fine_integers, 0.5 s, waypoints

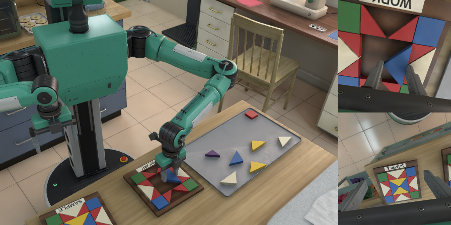R 443 -234 1041, 0 0 -100, 0 100 0, 110. L 571 125 820, 0 0 -100, -12 99 0, 44. Base. Camera 1350 -375 1853, -67 41 -62, 50 86 4
44311,-23420,104147,-4,-31394,-8,11000,57056,12470,82047,-1907,31341,-63,4362,0,0,0

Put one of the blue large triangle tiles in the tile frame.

44308,-23401,104152,-3,-31393,0,11000,57023,12644,81452,-1903,31337,-64,3771,1,3,-1
